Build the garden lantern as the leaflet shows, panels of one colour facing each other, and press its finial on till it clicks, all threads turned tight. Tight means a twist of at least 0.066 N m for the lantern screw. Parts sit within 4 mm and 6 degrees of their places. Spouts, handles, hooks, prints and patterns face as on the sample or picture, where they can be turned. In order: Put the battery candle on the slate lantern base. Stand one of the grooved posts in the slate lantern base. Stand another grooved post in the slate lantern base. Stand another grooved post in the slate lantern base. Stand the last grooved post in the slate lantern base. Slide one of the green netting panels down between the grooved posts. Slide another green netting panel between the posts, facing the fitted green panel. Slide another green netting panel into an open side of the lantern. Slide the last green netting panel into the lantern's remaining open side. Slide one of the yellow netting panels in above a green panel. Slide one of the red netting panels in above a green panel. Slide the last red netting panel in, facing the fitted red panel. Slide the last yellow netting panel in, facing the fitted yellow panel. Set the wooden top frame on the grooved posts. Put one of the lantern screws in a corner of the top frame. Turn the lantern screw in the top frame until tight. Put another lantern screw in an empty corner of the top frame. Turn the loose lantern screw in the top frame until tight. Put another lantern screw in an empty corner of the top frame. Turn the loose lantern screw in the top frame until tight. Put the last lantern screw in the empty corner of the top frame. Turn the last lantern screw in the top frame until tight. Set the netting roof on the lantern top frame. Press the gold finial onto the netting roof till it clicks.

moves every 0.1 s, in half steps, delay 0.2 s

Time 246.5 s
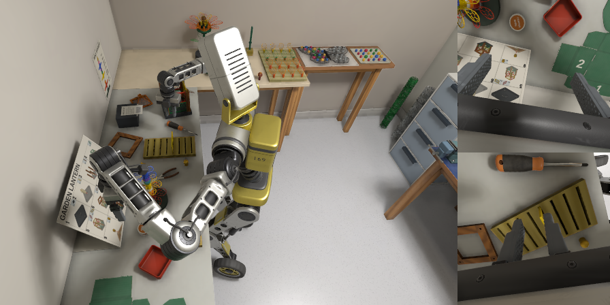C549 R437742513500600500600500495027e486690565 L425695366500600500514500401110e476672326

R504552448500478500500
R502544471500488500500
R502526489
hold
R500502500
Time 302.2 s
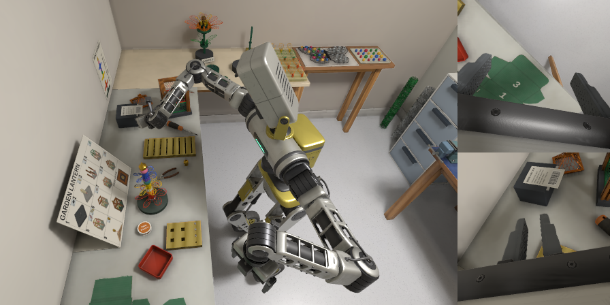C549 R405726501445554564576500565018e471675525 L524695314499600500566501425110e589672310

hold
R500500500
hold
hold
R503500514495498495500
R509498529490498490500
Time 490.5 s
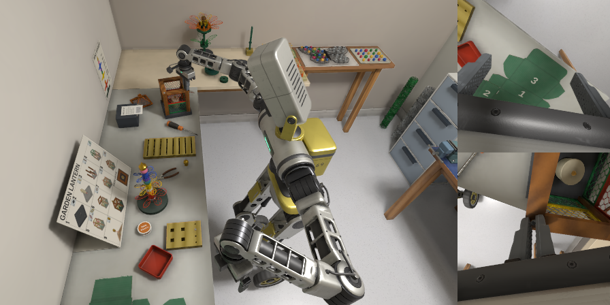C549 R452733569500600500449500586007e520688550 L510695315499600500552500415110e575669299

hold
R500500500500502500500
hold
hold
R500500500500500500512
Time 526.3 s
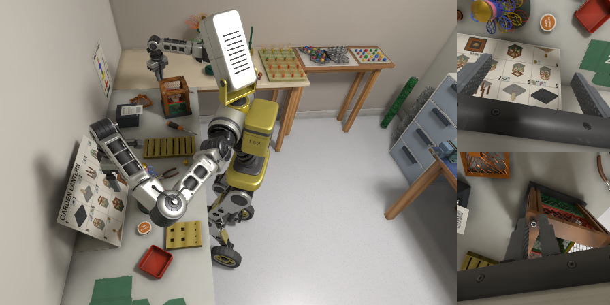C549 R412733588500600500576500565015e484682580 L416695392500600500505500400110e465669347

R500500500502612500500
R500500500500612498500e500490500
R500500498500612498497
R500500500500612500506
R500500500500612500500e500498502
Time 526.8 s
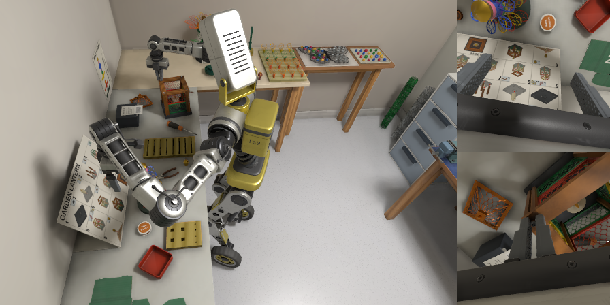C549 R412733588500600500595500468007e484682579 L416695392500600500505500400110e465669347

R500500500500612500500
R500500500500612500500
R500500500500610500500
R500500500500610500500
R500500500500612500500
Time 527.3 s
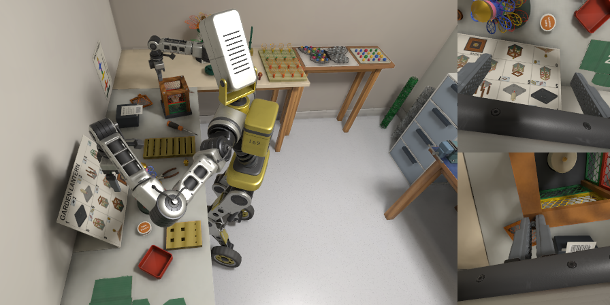C549 R412733588500600500521500402008e484682580 L416695392500600500505500400110e465669347

R500500500500612500500
R500500500500612500500
R500500500500612500500
R500500500500612500500e500486502
R500500500500612500500
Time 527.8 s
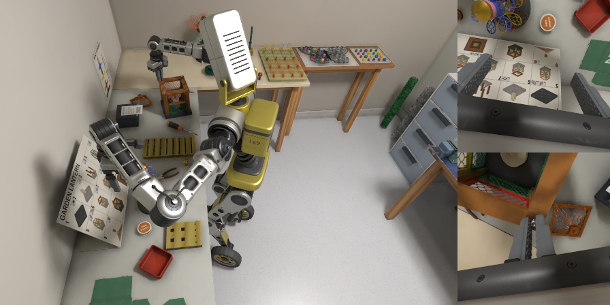C549 R412733588500600500426500433008e484684579 L416695392500600500505500400110e465669347

R500500500500612500500
R500500500500612500500
R500500500500610500500
R500500500500610500500e502496502
R500500500500612500500
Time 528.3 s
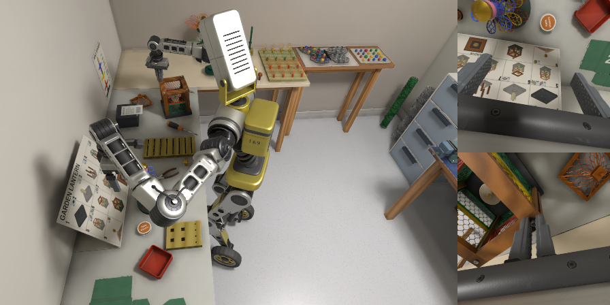C549 R412733588500600500405500530008e484683579 L416695392500600500505500400110e465669347

R500500500500612500500
R500500500500604500500
R500500500500566500500
hold
hold
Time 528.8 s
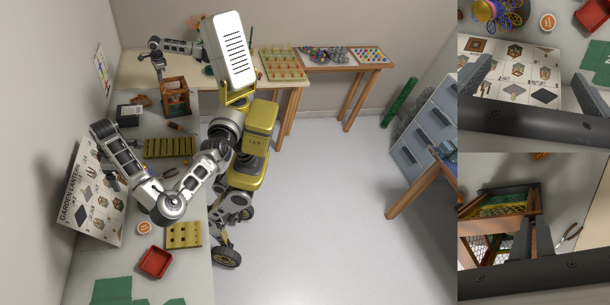C549 R412733588500600500464500593008e484683579 L416695392500600500505500400110e465669347

R500500500500500500500
hold
R500500500500492500510
R500500500500454500508
R500500500500412500500e498494500
R500500500500392500500
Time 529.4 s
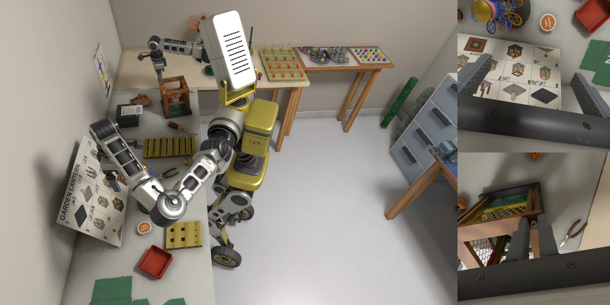C549 R412733588500600500453500588016e484683579 L416695392500600500505500400110e465669347

R500500500500390502500
R500502500500388500500
R500500500500388500500
R500500498500388500500e498494500
R500500500500388500500
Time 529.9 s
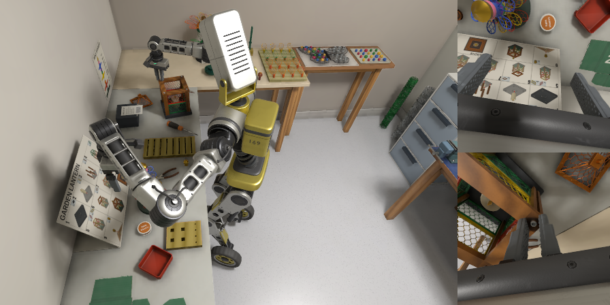C549 R412733588500600500400500505016e484683580 L416695392500600500505500400110e465669347

R500498500500388500500
R500502500500390500500
R500500500500390500500
R500500500500388500500
R500500500500388500500
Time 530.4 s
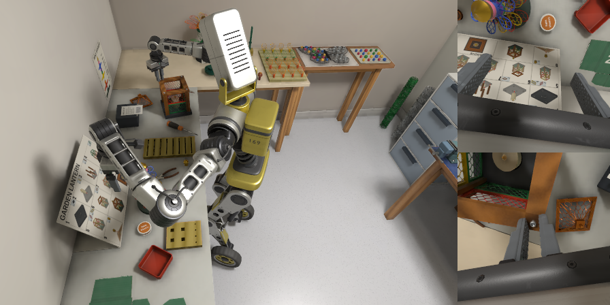C549 R412733588500600500444500417016e484683580 L416695392500600500505500400110e466668347

R500500500500388500500
R500500500500388500500
R500500500500388500500
R500500500500390500500
R500500500500390500500
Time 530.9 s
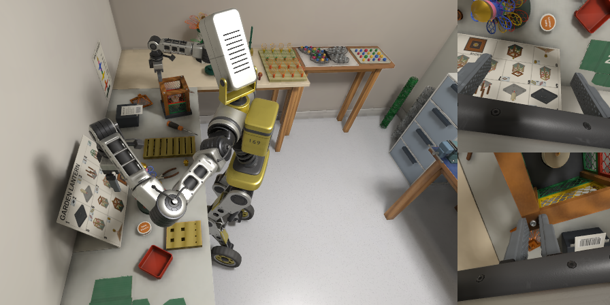C549 R412733588500600500544500410016e484684580 L416695392500600500505500400110e466668347

R500500500500388500500
R500500500500388500500e498482502
R500500500500388500500
R500498502500388500500
R500500500500388500500
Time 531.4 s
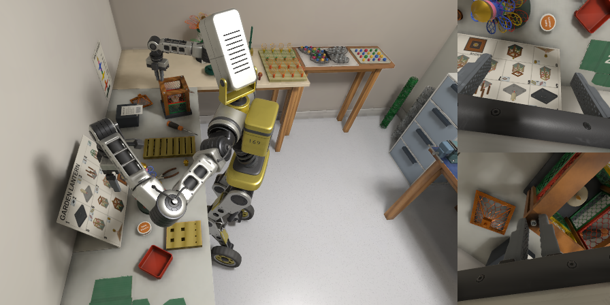C549 R412733588500600500600500492016e484682580 L416695392500600500505500400110e465669347

R500500500500390500500
R500500500500390500500e500496502
R500500500500396502500
R500498500500434502500
R500500500500476500500
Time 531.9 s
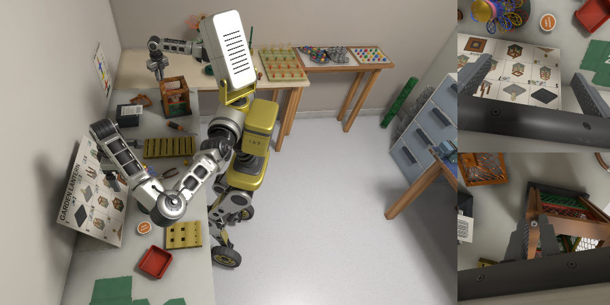C549 R412733588500600500554500584016e484682580 L416695392500600500505500400110e465669347

hold
R500500500
R500500500500508500492
R500500500500546500500
R500500500500588500500
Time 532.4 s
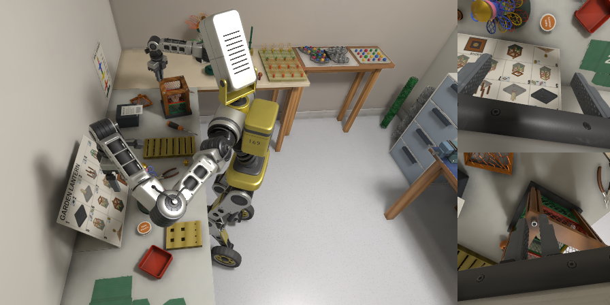C549 R412733588500600500555500583008e484682580 L416695392500600500505500400110e465669347

R500500500500608500497
R500500500500612500500
R500500500500612500500
R500500500500612500500
R500500500500610500500e498488502
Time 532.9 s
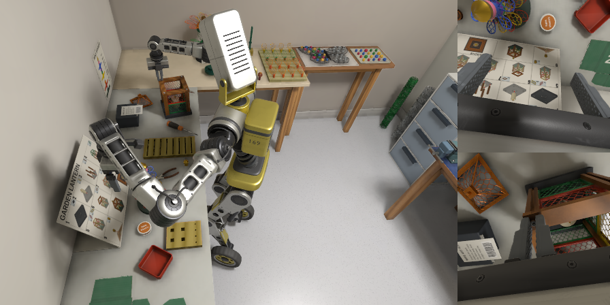C549 R412733588500600500600500509007e484683580 L416695392500600500505500400110e465669347

R500500500500610500500
R500500500500612500500
R500500500500612500500
R500500500500612500500e498498500
R500500500500612500500
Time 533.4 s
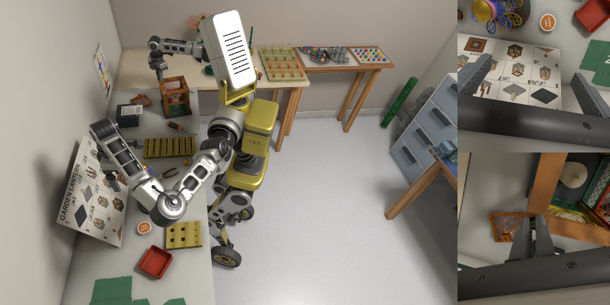C549 R412733588500600500558500419007e484682580 L416695392500600500505500400110e465669347

R500500500500612500500
R500500500500612500500
R500500500500612500500e498496500
R500500500500612500500
R500500500500610500500
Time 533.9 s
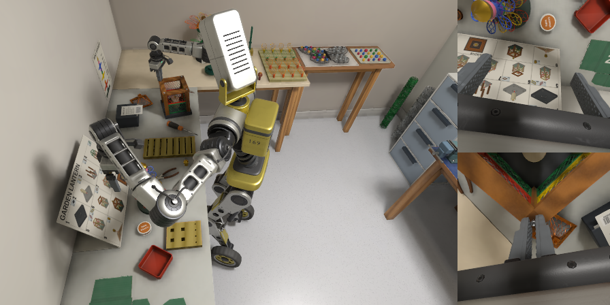C549 R412733588500600501459501409007e484682580 L416695392500600500505500400110e465669347

R500500500498610500500
R500500500500612500500e500500500
R500500500500612500500
R500500500500612500500
R500500500500612500500e502498502
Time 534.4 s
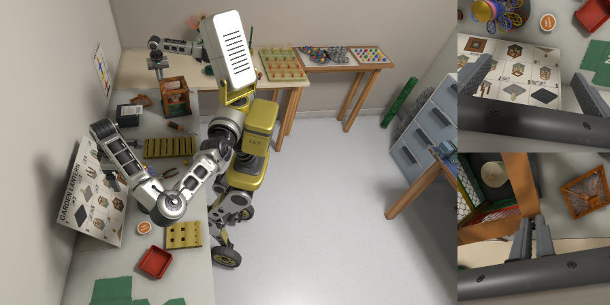C549 R412733588500600500400500499007e484683579 L416695392500600500505500400110e465669347

R500500500500612500500
R500500500500612500500
R500500500500612500500
R500500500500604500500
R500500500500564500500
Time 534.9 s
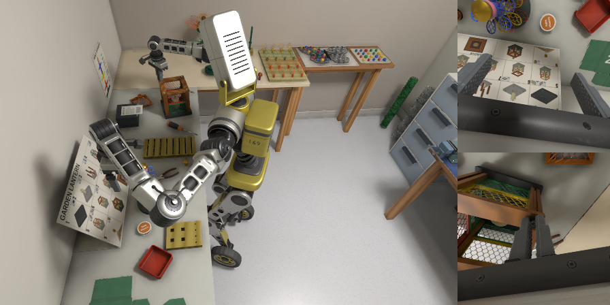C549 R412733588500600500448500586007e484683580 L416695392500600500505500400110e465669347

R500500500500524500500
hold
hold
R500500500500452500508e498492500
R500500500500406500500
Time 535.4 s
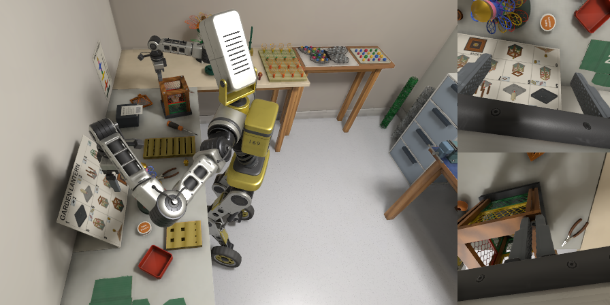C549 R412733588500600500466500594007e484684580 L416695392500600500505500400110e465669347

R500500500500390500500
R500500500500390500500
R498500500500388500500e502496500
R500500498500388500500
R500500500500388500500
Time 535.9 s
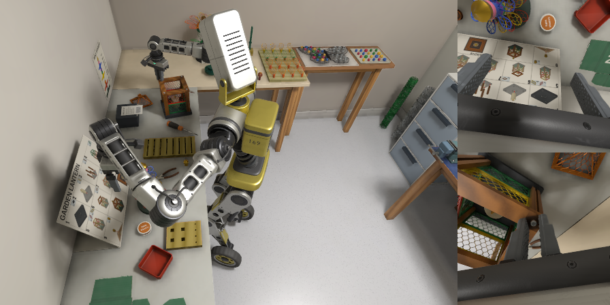C549 R412733588500600500403500526015e484683579 L416695392500600500505500400110e465669347

R500500500498388500500
R500500500498388500500e502494502
R500500500500388500500
R500498500500390500500
R500500500500390500500
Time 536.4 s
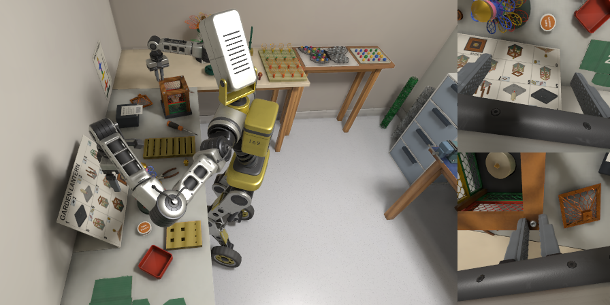C549 R412733588500600500429500430015e484682580 L416695392500600500505500400110e465669347

R500500500500388500500
R500500500500388500500
R500500500500388500500e502494502
R500500500500388500500
R500500500500388500500
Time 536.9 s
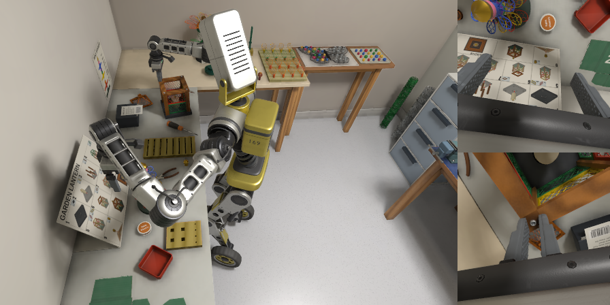C549 R412733588500600500534500406015e484682579 L416695392500600500505500400110e465669347

R500500500500388500500
R500500500500390500500
R500500500500390500500e502496502
R500500500500388500500
R498498500498388500500
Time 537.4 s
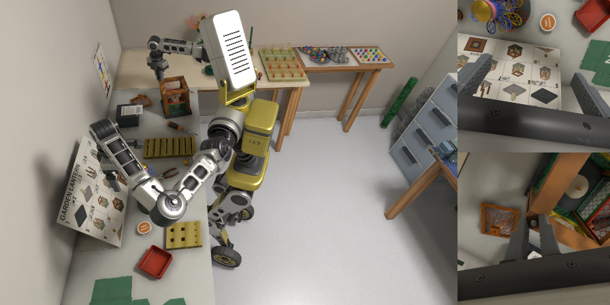C549 R412733588500600500596500472015e484682580 L416695392500600500505500400110e465669347

R500500500498388500500
R500500500500388500500e500496502
R500500500500388502500
R500500500500396502500
R500500502500436500500
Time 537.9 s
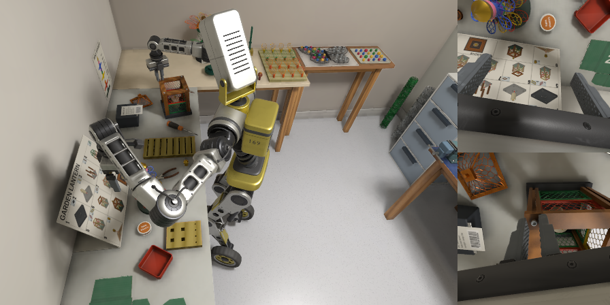C549 R412733588500600500565500576015e484682580 L416695392500600500505500400110e465669347

R500500500500476500500
R500500498500496500500
R500500500
hold
R500500500500508500492
R500500500500546500500
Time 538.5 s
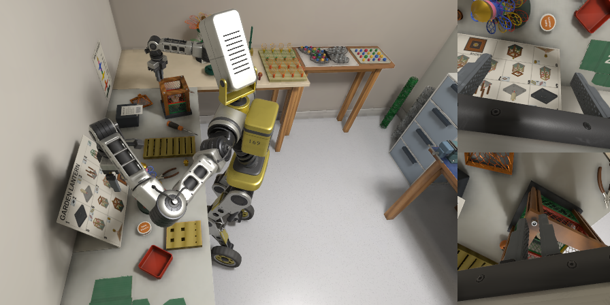C549 R412733588500600500550500587015e484682580 L416695392500600500505500400110e465669347

R500500500500588500500
R500500500500608500500
R500500500500612500497
R500500500500612500500
R500500500500612498500e500488500
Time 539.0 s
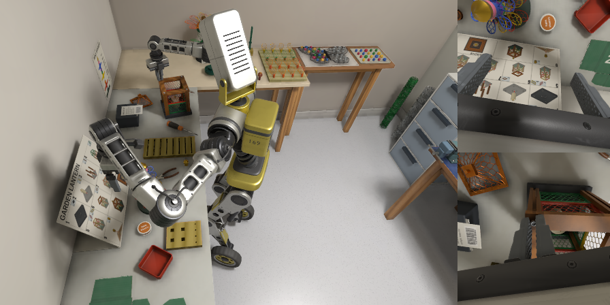C549 R412733588500600500592500539007e484683580 L416695392500600500505500400110e465669347

R500500500500612498500
R500500500500612500500
R500500500500610500500
R500500500500610500500
R500500500500612500500
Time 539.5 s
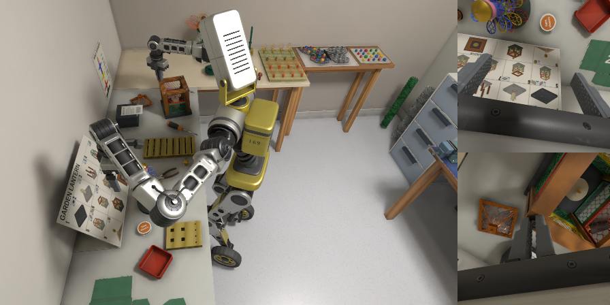C549 R412733588500600500580500440007e484682580 L416695392500600500505500400110e465669347

R500500500500612500500
R500500500500612500500
R500500500500612500500
R498500500500612500500e498488500
R498500500500612500500
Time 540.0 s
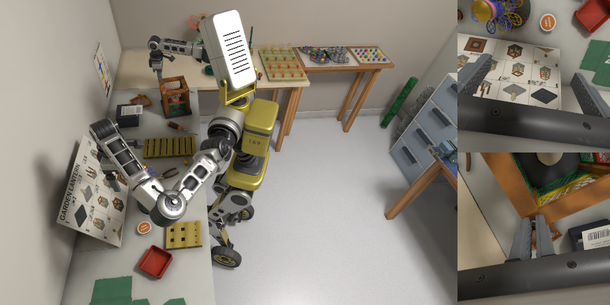C549 R412733588500600500489500401007e484684580 L416695392500600500505500400110e465669347

R500500500500612500500
R500502500500610500500e498500500
R500500500500610500500
R500500500500612500500
R500500500500612500500
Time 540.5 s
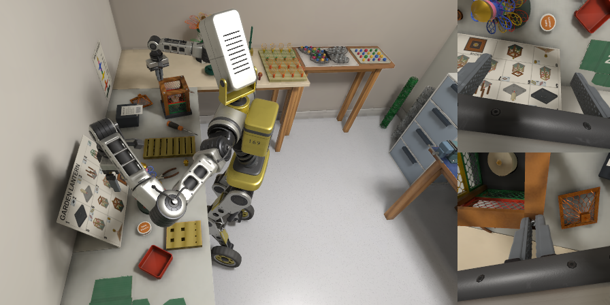C549 R412733588500600500405500468007e484682580 L416695392500600500505500400110e465669347

R500502500500612500500e502496502
R500500500500612500500
R500500500500612500500
R500500500500612500500
R500500500500604500500
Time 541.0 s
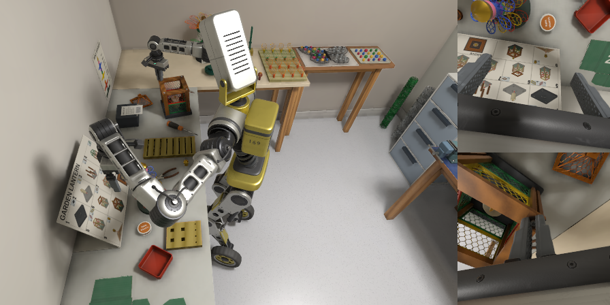C549 R412733588500600500418500558007e484683579 L416695392500600500505500400110e465669347

R500500500500564500500
R500500500500524500500
hold
hold
R500500500500498500509
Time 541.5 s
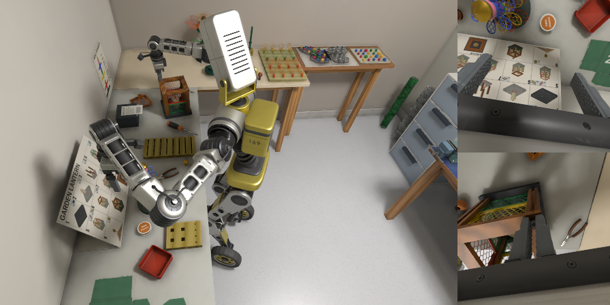C549 R412733588500600500466500594007e484683579 L416695392500600500505500400110e465669347

hold
hold
R500502500
R500500500500492500500
R500500500500454500500e502490502
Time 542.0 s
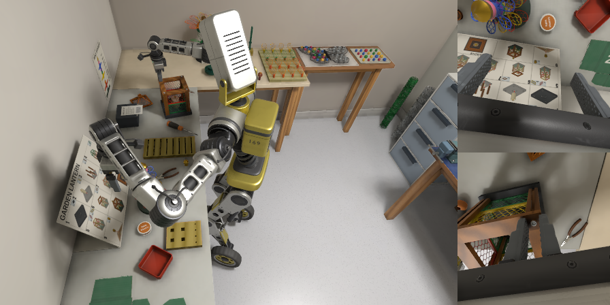C549 R412733588500600500465500594016e484683579 L416695392500600500505500400110e465669347

R500500500500414500500
R500500500500394500500
R500500500498388500500
R500500500498388500500
R500500500500388500500
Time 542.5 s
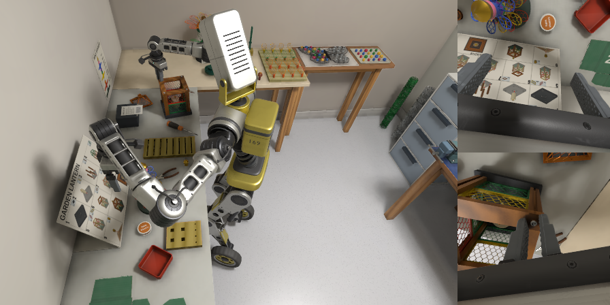C549 R412733588500600500416500555016e484683579 L416695392500600500505500400110e465669347

R500500500500388500500e500496500
R500500500500388500500
R500500500500390500500
R500500500500390500500
R500500500500388500500e500494502
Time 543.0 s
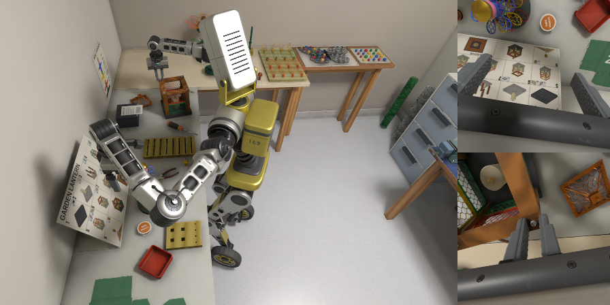C549 R412733588500600500411500455016e484683579 L416695392500600500505500400110e465669347

R500500500500388500500
R500498500498388500500
R500500500500388500500
R500500500500388500500
R500500500500388500500e500494502
